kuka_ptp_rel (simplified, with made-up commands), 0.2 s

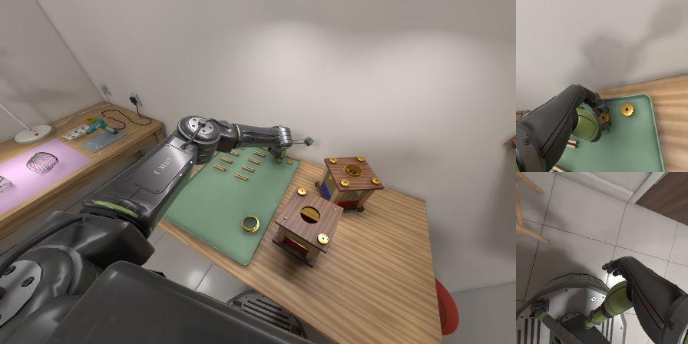R joints -35 14 -5 42 -93 8 -132, -63 -312 445, 37 52 -77, -38 -67 -64, 96, tips 15 -12 123, 21 106 124, 4 106 125, -13 107 122, -28 104 102. L joints 85 11 -114 53 62 -53 80, 675 120 869, 0 0 -100, -95 -33 1, 17, tips 16 -30 124, 24 -61 125, 6 -63 125, -10 -40 61, -21 -39 55. Torso joints 456. Base. Head 19 48. Camera 96 25 1423, 63 22 -74, 32 -95 0

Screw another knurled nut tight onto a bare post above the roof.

L: GRIP(2.3)
L: SET_little({little_x 0.1, little_y -0.1, little_z -1.2})
